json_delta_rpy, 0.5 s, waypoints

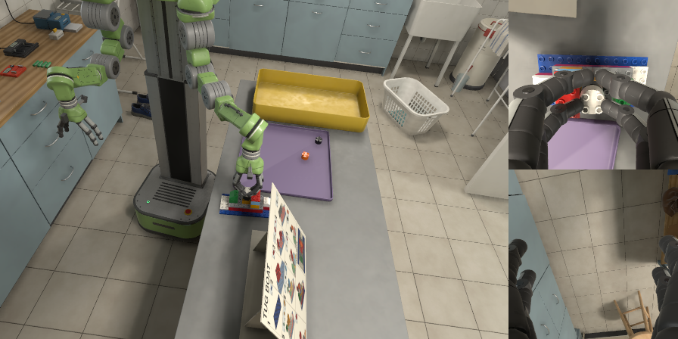R 427 -166 107, 0 0 -100, 0 100 0, 126, tips 18 -74 147, 18 74 147, -18 74 147, -18 -74 147. L 504 532 109, 18 4 -98, 20 -98 0, 0, tips 18 9 143, 18 -7 143, -18 -18 146, -18 17 146. Base. Camera 1300 673 1044, -69 -11 -71, -24 97 8

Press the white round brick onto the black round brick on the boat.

{"right": {"position": {"x": 0.0, "y": -0.3, "z": -0.1}}, "left": {"position": {"x": -0.3, "y": -0.6, "z": -11.1}, "grip": 0.01, "thumb": {"thumb_x": 0.0, "thumb_y": 0.0, "thumb_z": 0.4}, "index": {"index_x": 0.0, "index_y": 0.3, "index_z": -0.1}, "middle": {"middle_x": 0.0, "middle_y": 10.2, "middle_z": -3.7}, "ring": {"ring_x": 0.0, "ring_y": -10.7, "ring_z": -3.7}}, "base": {"forward": 0.2, "left": 0.1, "turn_left": 0.0}}
